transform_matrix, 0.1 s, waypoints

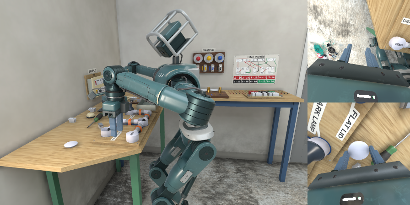R 438 -175 896, 1 0 -100, 79 61 0, 60. L 326 384 1002, 5 -1 -100, -31 -95 0, 42. Base. Camera 220 1024 1277, -5 -96 -26, -100 7 -4
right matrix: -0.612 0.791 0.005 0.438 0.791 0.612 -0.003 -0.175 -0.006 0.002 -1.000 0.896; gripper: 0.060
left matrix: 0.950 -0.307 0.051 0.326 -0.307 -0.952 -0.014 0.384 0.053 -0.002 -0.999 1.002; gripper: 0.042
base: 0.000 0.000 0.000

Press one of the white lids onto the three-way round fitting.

right matrix: -0.598 0.801 -0.003 0.429 0.801 0.598 0.001 -0.168 0.002 -0.002 -1.000 0.919; gripper: 0.050
left matrix: 0.951 -0.304 0.056 0.326 -0.304 -0.953 -0.016 0.385 0.058 -0.002 -0.998 1.002
base: -0.001 0.000 0.000
